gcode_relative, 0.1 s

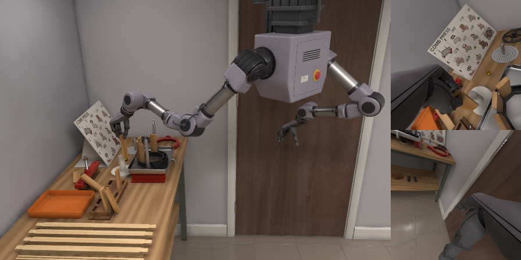R 162 -270 90, -9 14 -99, 100 2 -9, 96, tips 15 -12 123, 26 105 124, 5 106 125, -16 106 122, -40 102 103. L 612 488 217, -5 4 -100, -95 -32 4, 5, tips 15 -34 124, 21 -55 125, 5 -54 125, -12 -41 57, -27 -39 53. Base. Camera -770 1191 815, 71 -61 -36, -66 -75 -3

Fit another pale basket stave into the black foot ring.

T2 G91 G1 X11.5 Y-19.4 Z2.3 A0.0 B-1.8 C-3.3 S0.0
